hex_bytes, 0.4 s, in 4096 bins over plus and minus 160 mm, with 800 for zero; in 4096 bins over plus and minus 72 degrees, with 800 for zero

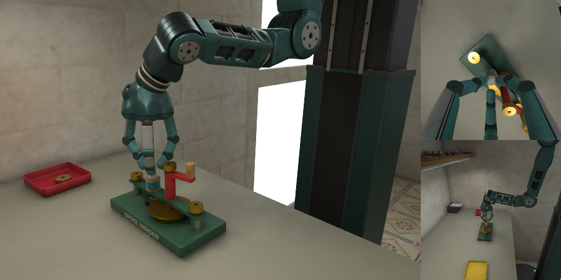R -114 230 563, 0 100 0, 92 0 -40, 21, tips 0 -18 153, 16 9 153, -16 10 153. Base. Camera 340, 0 31 95, 100 0 0

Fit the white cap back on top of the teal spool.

7FF7FF7CE800800800F988008598037B77D87FF8447DB7FE800800800
